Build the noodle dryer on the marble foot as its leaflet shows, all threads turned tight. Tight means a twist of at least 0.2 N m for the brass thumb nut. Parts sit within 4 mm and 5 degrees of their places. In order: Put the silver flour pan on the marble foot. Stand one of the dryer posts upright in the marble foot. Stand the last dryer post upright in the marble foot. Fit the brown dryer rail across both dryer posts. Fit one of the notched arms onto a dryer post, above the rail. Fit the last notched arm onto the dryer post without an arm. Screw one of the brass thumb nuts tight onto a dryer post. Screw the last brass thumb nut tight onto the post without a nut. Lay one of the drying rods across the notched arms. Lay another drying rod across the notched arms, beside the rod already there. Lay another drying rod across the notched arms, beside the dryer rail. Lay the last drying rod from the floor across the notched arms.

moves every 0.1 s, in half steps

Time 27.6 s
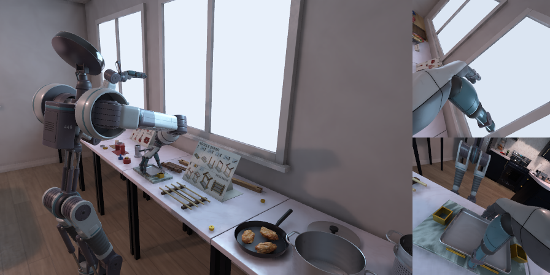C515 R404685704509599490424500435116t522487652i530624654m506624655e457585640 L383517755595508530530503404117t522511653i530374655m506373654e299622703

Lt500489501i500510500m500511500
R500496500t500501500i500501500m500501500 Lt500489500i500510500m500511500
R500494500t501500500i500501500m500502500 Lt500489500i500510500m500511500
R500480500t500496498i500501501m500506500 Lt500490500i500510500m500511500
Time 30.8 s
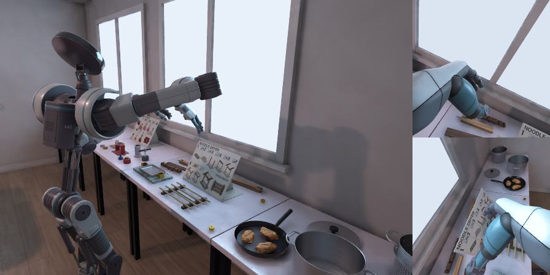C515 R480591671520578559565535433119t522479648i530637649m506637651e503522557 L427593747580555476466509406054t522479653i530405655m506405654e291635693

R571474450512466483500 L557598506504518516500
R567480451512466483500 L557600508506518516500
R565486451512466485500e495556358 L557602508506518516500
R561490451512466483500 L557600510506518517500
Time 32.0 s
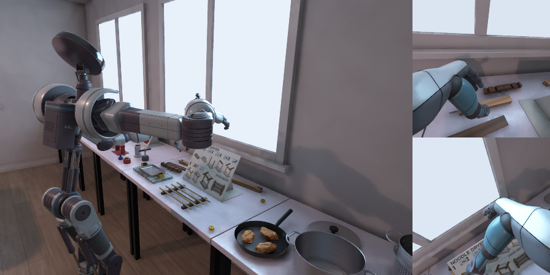C515 R512585645490560579599508506119t522479648i530637649m506637651e490558485 L460660753539582459428500431054t522479653i530405655m506405654e324628695

R518508482511474487500 L527582507507502505500
R513506487507482491500 L517560506
R509502493505488493500 L508540503504498502500
R504500500 L504518502
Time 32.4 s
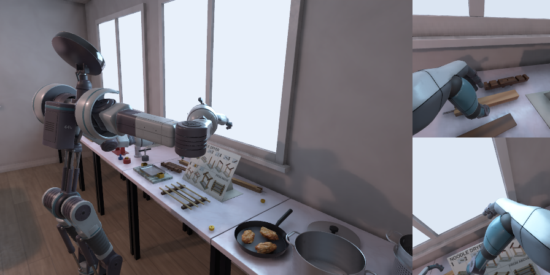C515 R514586642483558580598500521119t522479648i530637649m506637651e486562479 L464673754537584461427500431054t522479653i530405655m506405654e331629693

R502502500
hold
L500500500
hold
hold
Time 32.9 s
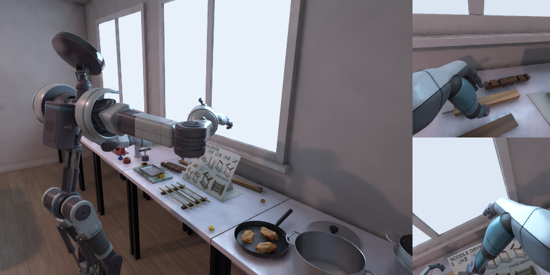C515 R515586642483557580598500521119t522479648i530637649m506637651e486563478 L465674754537585461427500431054t522479653i530405655m506405654e331629692

L502508502
L504520502502502502500
L508536499
L510544497
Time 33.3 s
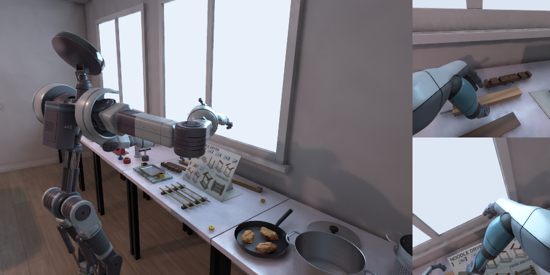C515 R515586642483557580598500521119t522479648i530637649m506637651e486563478 L465677754536585462427500432054t522479653i530405655m506405654e333629692

L509546493
L509538491
L507526493
L505516493
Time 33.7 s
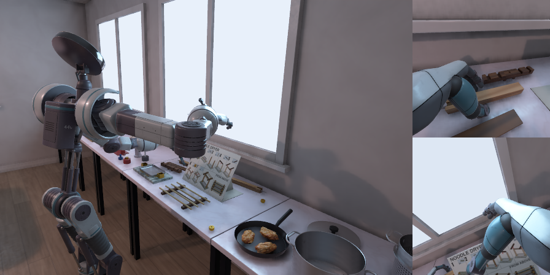C515 R515586642483557580598500521119t522479648i530637649m506637651e486563478 L467686753536585462427500432054t522479653i530405655m506405654e336630689

L504506496
hold
L502500500
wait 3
Lt500498500i500502500m500502500
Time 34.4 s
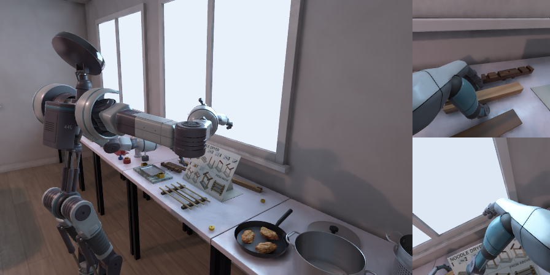C515 R515586642483557580598500521119t522479648i530637649m506637651e486563478 L468686752536585462427500432054t522479653i530405655m506405654e337630689

Lt500494500i500506500m500505500
Lt500491500i500509500m500508500
Lt500489500i500511500m500510500
Lt500489500i500511500m500511500
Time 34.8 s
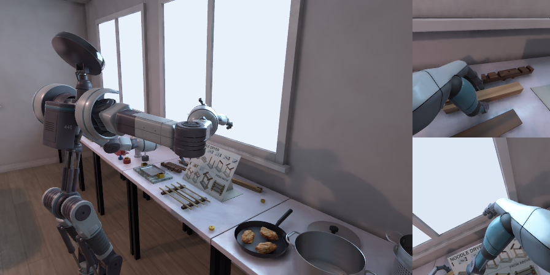C515 R515586642483557580598500521119t522479648i530637649m506637651e486563478 L468686752536585462427500432034t522469653i530415655m506414654e337630689

Lt500490500i500511500m500511500
Lt500498500i500501500m500499500
Lt500494498i500505498m500499499
Lt502481494i500511496m500503498
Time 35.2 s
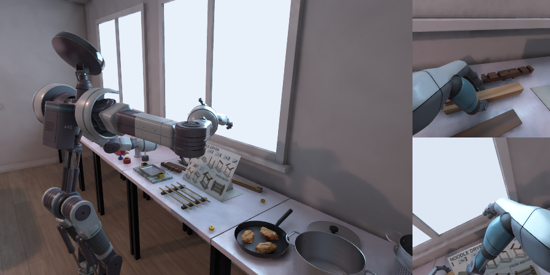C515 R515586642483557580598500521119t522479648i530637649m506637651e486563478 L468686752536585462427500432027t522465653i530419655m506417654e337630689

Lt503471489i500520493m500509496
Lt503473490
L500494500t503472490i499522493m500511497
L500488500e493494507
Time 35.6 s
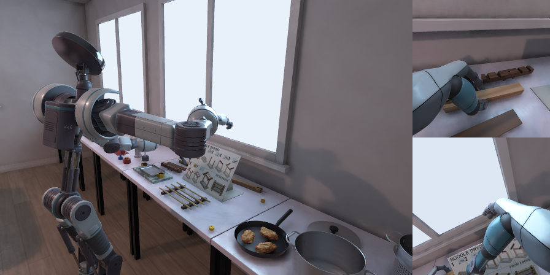C515 R515586643483557580598500521119t522479648i530637649m506637651e486563478 L468686752536585462427500432024t522463652i530419655m506419654e337630689

L498474500
L498462500502500498500
L494452499508502495500
L487450495513506493500
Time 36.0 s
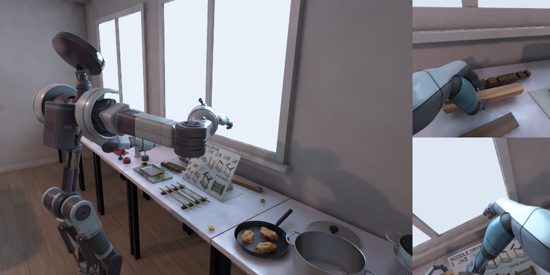C515 R515586643483557580598500521119t522479648i530637649m506637651e486563478 L467678752537586465426504432024t522464653i529420655m505419654e333630691

L479452492519510490500
L471458489525512485500
L460464484531512485500
L452462481535510488500
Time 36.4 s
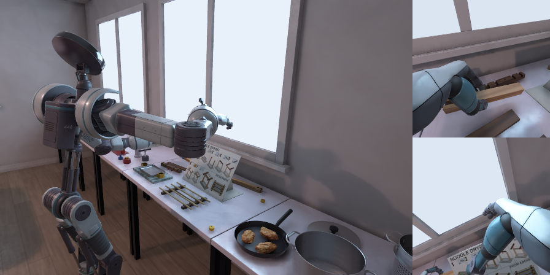C515 R515586643483557580598500521119t522479648i530637649m506637651e486563478 L461670750542588479423523441024t522464653i529420655m505419654e320635690

L441460478537506492500
L433458473538502494500
L424458468536498498500
L422456464536496502500
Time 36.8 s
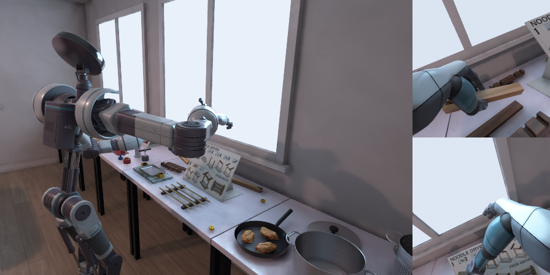C515 R515586643483557580598500521119t522479648i530637649m506637651e486563478 L447661746545589504424540450024t522464653i529420655m505419654e301641687

L418456462537492504500
L414458463537488506500
L414458463535486510500
L416458462533484513500
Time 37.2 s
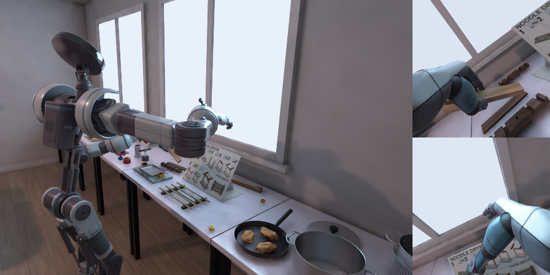C515 R515586642483557580598500521119t522479648i530637649m506637651e486563478 L429652739539587530425549455024t522464653i529420655m505419654e284648678

L418460464532482517500
L422466466530482519500
L428468469530480521500
L433470471529480523500
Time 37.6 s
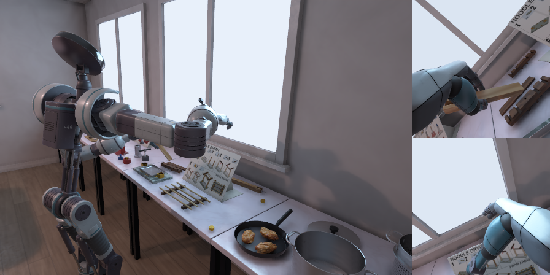C515 R515586642483557580598500521119t522479648i530637649m506637651e486563478 L412645733523582553425550456024t522464653i529420655m505419654e275652670

L439474470527480525500
L443476474525480526500
L449480477525478528500
L456484478523478530500e512504497
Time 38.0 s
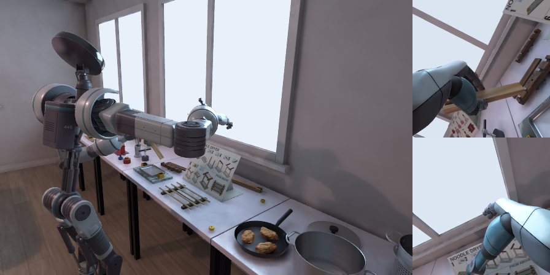C515 R515586642483557580598500521119t522479648i530637649m506637651e486563478 L400639728501572569423545454024t522464653i529420655m505419654e273654666

Re500506502 L462488480523480532500e518502502
L466490483521480532500
L470496483517480532500
L474494485515480533500
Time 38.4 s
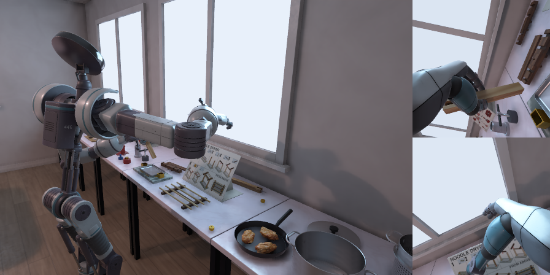C515 R515586643483557580598500521119t522479648i530637649m506637651e486563478 L391636725477560577421535450024t522464653i529420655m505419654e276655666

L479498488512482535500
L483504492508480537500
L489510493504482536500
L493516495501484532500
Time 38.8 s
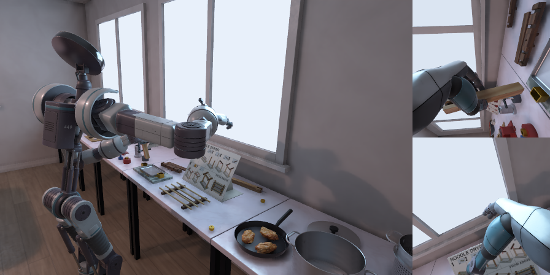C515 R515586642483557580598500521119t522479648i530637649m506637651e486563478 L387637723455547576421519442024t522464653i529420655m505419654e284656667

L494522497500488524500e527500507
L496526496500490516500e516500502
L498522498
L500516500m501510496
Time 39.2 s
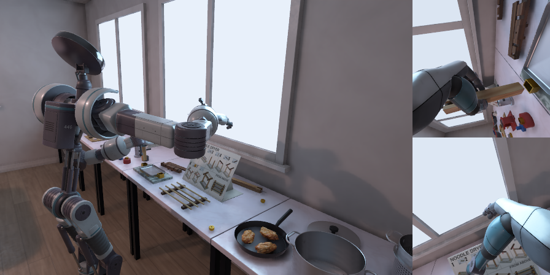C515 R515586643483557580598500521119t522479648i530637649m506637651e486563478 L386641722447542573423512437024t522464653i529420655m505419654e287656667

L500512500
hold
hold
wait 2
L500504498502500502500
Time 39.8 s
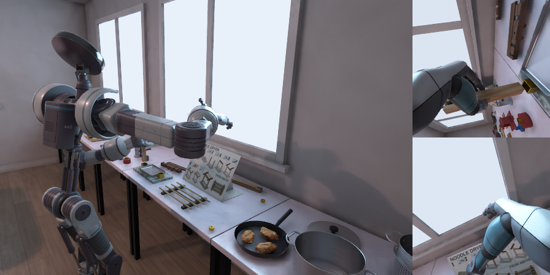C515 R515586642483557580598500521119t522479648i530637649m506637651e486563478 L386642723447543573423512437024t522464653i530420655m506419654e287656667

L500508498504502502500
L500516498
L500516498502502500500
L500516498
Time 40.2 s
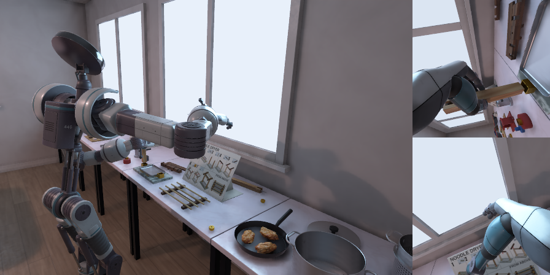C515 R515586642483557580598500521119t522479648i530637649m506637651e486563478 L386645722447541575422512438024t522464653i530420655m506419654e285656666

L500512498
L500510498
L502506496
L500504496
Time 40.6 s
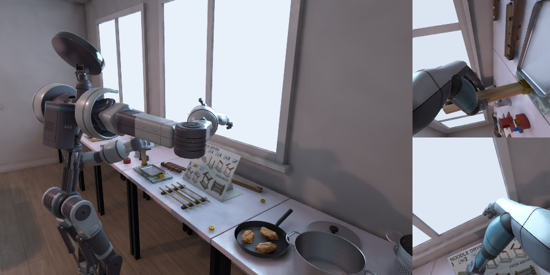C515 R515586642483557580598500521119t522479648i530637649m506637651e486563478 L386647722447541575422513438024t522464653i530420655m506419654e285657665

L499502494
L499500492
L501500492
L499500494
